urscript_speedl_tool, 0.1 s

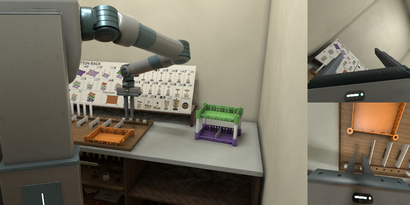R -141 531 1537, 0 100 0, -96 0 29, 19. L -585 277 1451, 37 -37 85, 38 -78 -50, 128. Base. Camera 624, 0 28 96, 100 0 0

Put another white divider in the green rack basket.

speedl(in_tool([0.005, 0.122, 0.056, 0.00, 0.00, 0.00]), a=5) # right
rq_move(216) # right
speedl(in_tool([0.000, 0.000, 0.000, 0.00, 0.00, 0.00]), a=5) # left
rq_move(0) # left
set_base([0.000, 0.000, 0.00])
